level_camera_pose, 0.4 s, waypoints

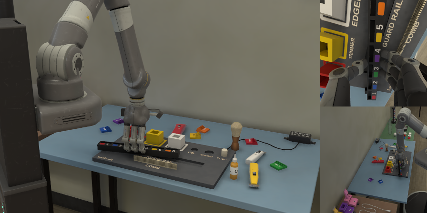R -89 680 1454, 0 100 1, -23 0 -97, 31, tips 0 -28 175, 30 27 177, 0 27 178, -30 27 177. Base. Camera 732, 0 33 94, 100 0 0
R478670614500600501477500403031t500500500i500500500m500500500r500500500 B500500500

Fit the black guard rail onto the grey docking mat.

R492665609497600498467497406016t500512496i500492498m500492498r500492498
